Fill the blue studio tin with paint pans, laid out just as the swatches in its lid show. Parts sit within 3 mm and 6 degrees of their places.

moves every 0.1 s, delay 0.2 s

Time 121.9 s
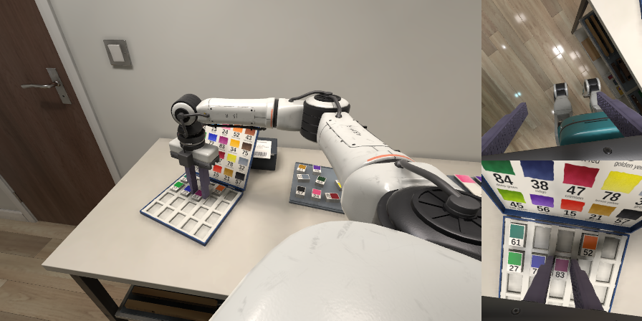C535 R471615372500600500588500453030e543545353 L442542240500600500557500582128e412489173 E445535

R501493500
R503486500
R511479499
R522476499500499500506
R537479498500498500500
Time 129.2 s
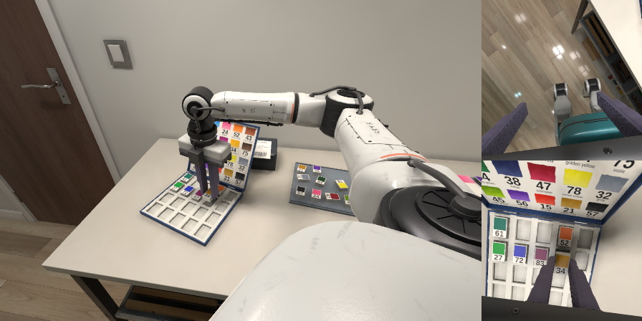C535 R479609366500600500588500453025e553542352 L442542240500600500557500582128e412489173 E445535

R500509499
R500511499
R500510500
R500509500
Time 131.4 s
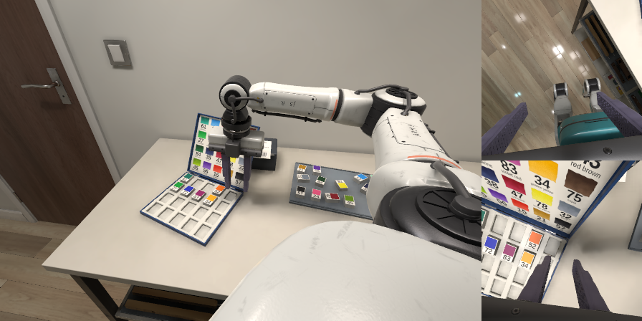C535 R506603366500600501599501486040e581539342 L442542240500600500557500582128e412489173 E445535

R561500501500475500500e543499463
R561500501499475500500e539501461
R561500501499474499500
R561500501500474499500
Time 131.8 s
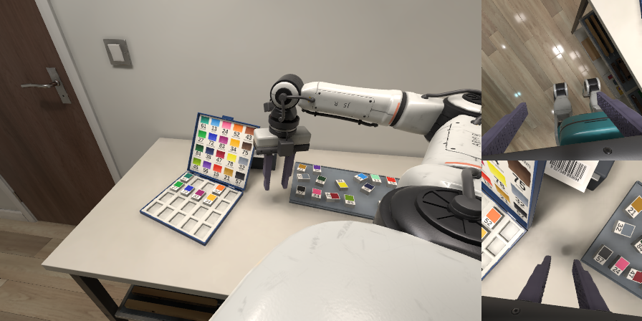C535 R533603367499600500597501523040e600538326 L442542240500600500557500582128e412488173 E445535

R561500501500475499500
R561500501500475499500e521500462
R561500501500475499500e516502466
R561500501500475500500e512500470
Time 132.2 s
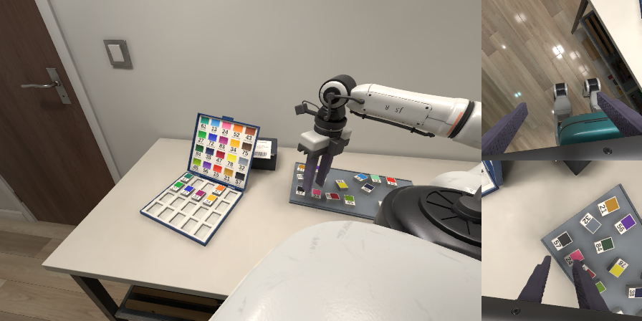C535 R559603367500600500582500558040e610538309 L442542240500600500557500582128e412489173 E445535

R561500501500474499500e510500472
R561500501500474499500e507500478
R561501501500475499500e505500482
R560502501500475499500e503499488
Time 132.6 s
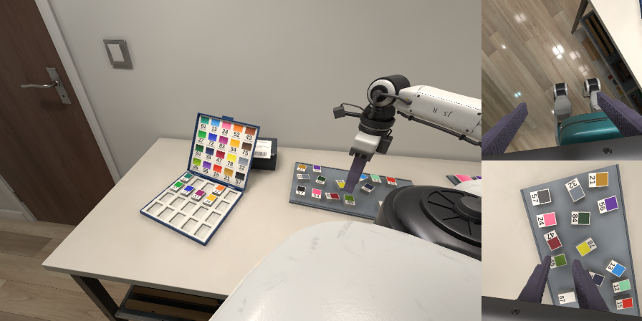C535 R586602367500600500555500584040e615538297 L442542240500600500557500582128e412488173 E445535

R555505501500476499500e502502492
R547508501500478499500
R533510501500484499500
R519508501501490499500
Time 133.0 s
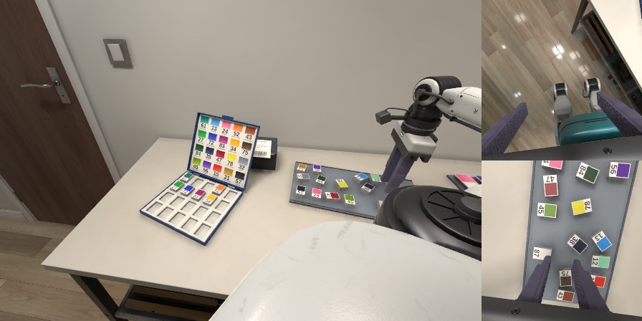C535 R611604368500600500522501598040e616538293 L442541240500600500557500582128e413488173 E445535

R508504501501495499500
hold
hold
R499500501500500500500
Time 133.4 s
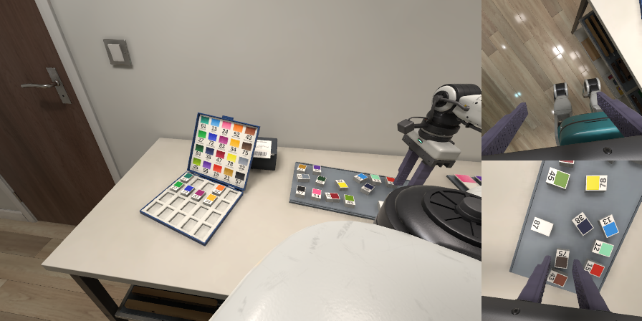C535 R619607368500600500509500600040e616539293 L442542240500600500557500582128e412489173 E445535

hold
R500501500
R499506500
R499510500
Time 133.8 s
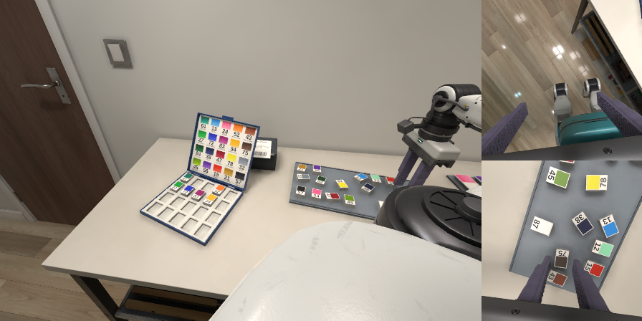C535 R619607368500600500509500600040e616539293 L442542240500600500557500582128e412489173 E445535

R499512500
R500512500
R500510500
R500506500
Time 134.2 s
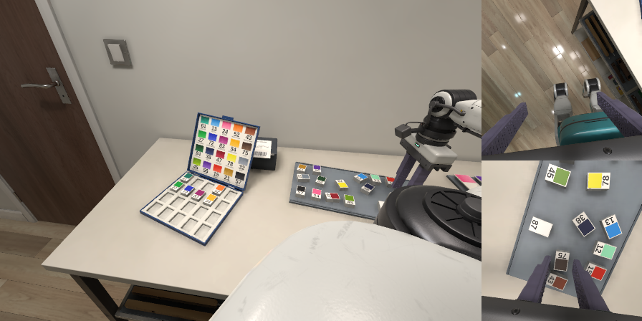C535 R618611368500600500509500600040e616540293 L442542240500600500557500582128e412489173 E445535

hold
hold
R500500500500500500482
hold
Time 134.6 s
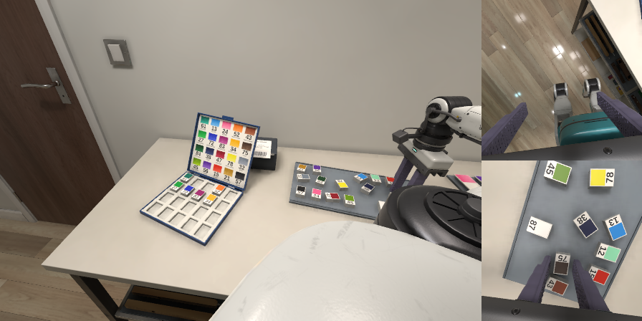C535 R618613368500600500509500600040e616541293 L442542240500600500557500582128e412489173 E445535

hold
hold
R500500500500500500495
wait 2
R500493500
R499485500e500498500
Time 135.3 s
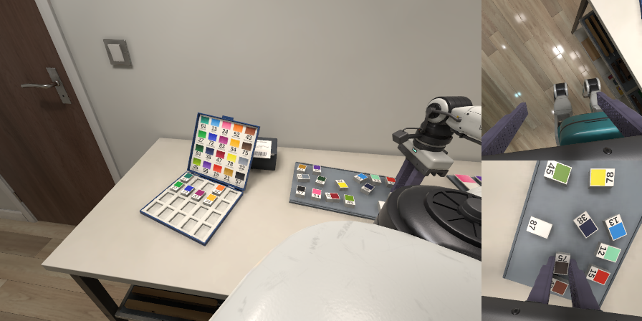C535 R618613368500600500509500600025e616541293 L442542240500600500557500582128e412489173 E445535

R492482499500499500500
R481482499500497500500
R464485499500493500500
R449489498499489500500e499498504
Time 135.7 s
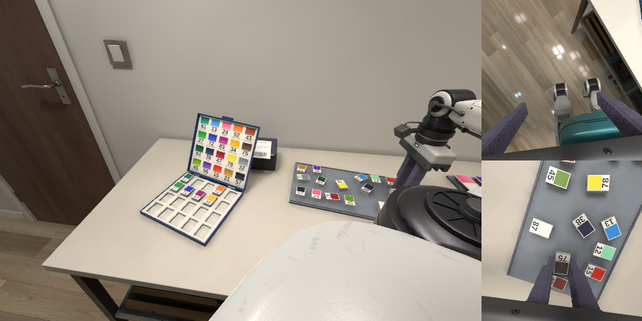C535 R616608368500600500507500600025e616539292 L442542240500600500557500582128e412489173 E445535

R440494497499486500500e498501509
R437498496499484501500e497502513
R436500496500483501500
R435501497500483501500
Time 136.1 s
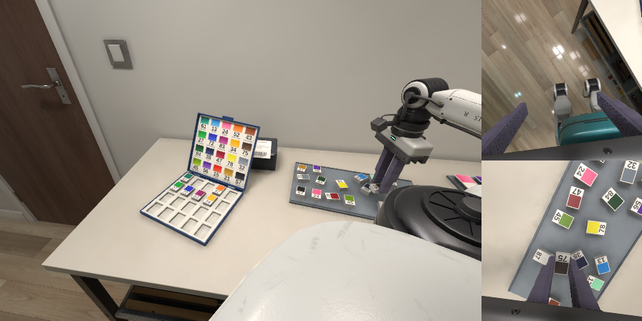C535 R593604367501600500490500599025e615539296 L442542240500600500557500582128e412488173 E445535

R435500497499483501500e490500529
R436500497499483501500e487502533
R437500496500483501500e483503536
R436500496500484501500e478502539
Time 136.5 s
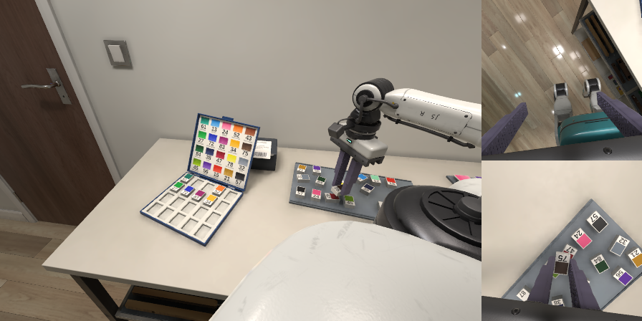C535 R565603365501600500464500593025e611538309 L442542240500600500557500582128e412489173 E445535

R436500497500484501500
R436500497500483501500
R436500497500483501500
R436500497500483500500
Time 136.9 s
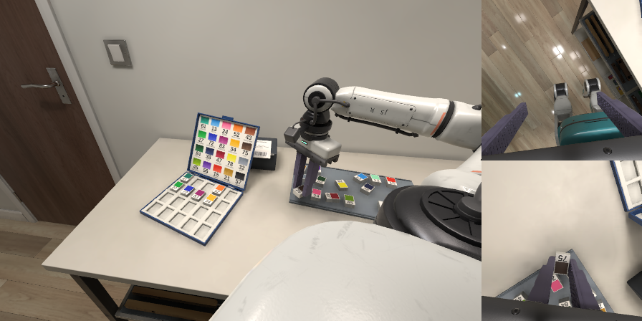C535 R537603364501600500442500582025e599538327 L442542240500600500557500582128e413488173 E445535

R436501497500483500500
R437502497500484501500
R442505497500484501500
R449509497500485501500e457502521
